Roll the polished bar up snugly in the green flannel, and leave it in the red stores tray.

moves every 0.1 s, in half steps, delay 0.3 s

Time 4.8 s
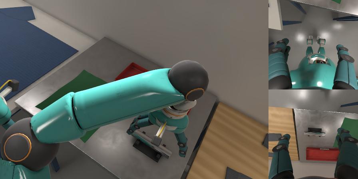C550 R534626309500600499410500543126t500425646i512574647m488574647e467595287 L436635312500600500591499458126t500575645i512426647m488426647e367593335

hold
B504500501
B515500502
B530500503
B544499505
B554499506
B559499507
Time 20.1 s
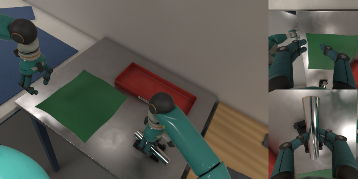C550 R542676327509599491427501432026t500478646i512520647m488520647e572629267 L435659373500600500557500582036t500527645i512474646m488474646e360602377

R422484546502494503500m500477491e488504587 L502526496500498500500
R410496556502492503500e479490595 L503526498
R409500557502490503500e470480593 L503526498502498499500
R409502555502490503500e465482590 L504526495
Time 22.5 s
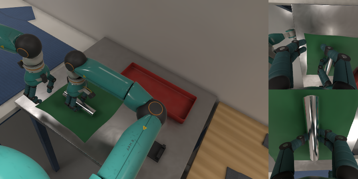C550 R470682373500600500445500417022t500480644i512519646m488519646e533632334 L436670371500600500555500583038t500529645i512473646m488473646e362606379

R500474500t500491501i500508501m500508501 L500514500
R502452496t500491501i500508501m500508501 L499514498
R512452478i500505500m500505500 L499514498
R519468456t500499500i500501500m500501500 L500514500
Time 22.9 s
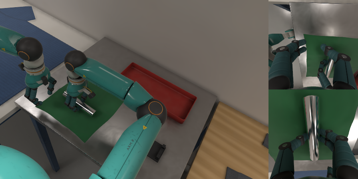C550 R470681373500600500445500417030t500477645i512523647m488523647e533632334 L436673371500600500555500583038t500529645i512473646m488473646e362606380

R528486434 L502514499
R534500420 L502514499
R538506415t500501500 L500514500500502500500
R538508415 L500514500
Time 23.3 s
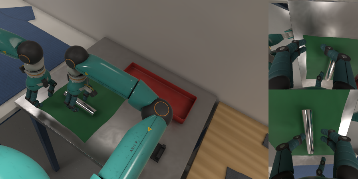C550 R473672366500600500445500417041t500470646i512528647m488528647e535627331 L436676371500600500555500583038t500529645i512473646m488473646e363607380

R533514423 L500514500
R527524435497502499500 L500514500
R515538461 L500516500
R506546487 L500516500
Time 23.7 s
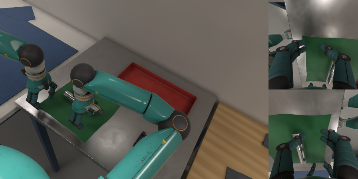C550 R481674348500600501445500417040t500471646i512528647m488528647e547627322 L436679371500600500556500583038t500529645i512473646m488473646e363609381

R502540499 L500510500
R501526502 Lm500499501
R501522502 L498506501i500499501
hold
